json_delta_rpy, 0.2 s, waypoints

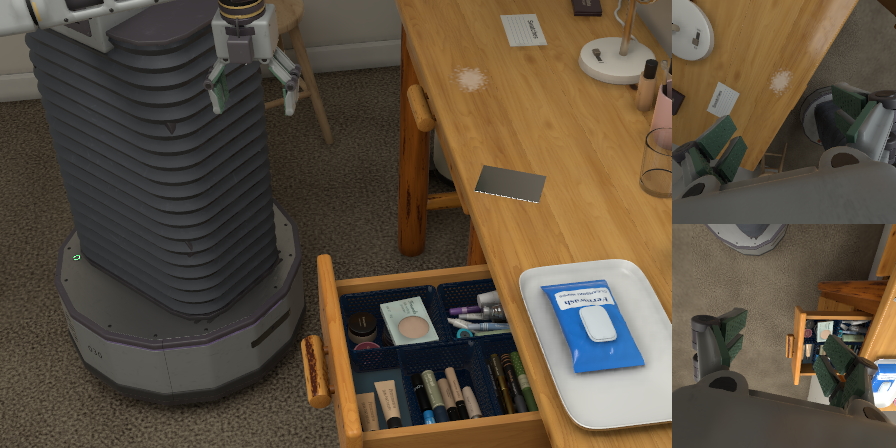R 538 -232 417, 4 2 -100, 87 50 4, 95. L 581 312 447, 0 0 -100, 0 -100 0, 112. Camera 1390 -1099 1232, -48 58 -66, 79 61 -3

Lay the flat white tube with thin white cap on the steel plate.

{"right": {"position": {"x": 25.2, "y": 9.8, "z": -4.5}, "rotation": {"roll": 1.7, "pitch": -0.3, "yaw": -21.0}, "grip": 0.81}, "left": {"position": {"x": 0.1, "y": 0.4, "z": 10.3}}}
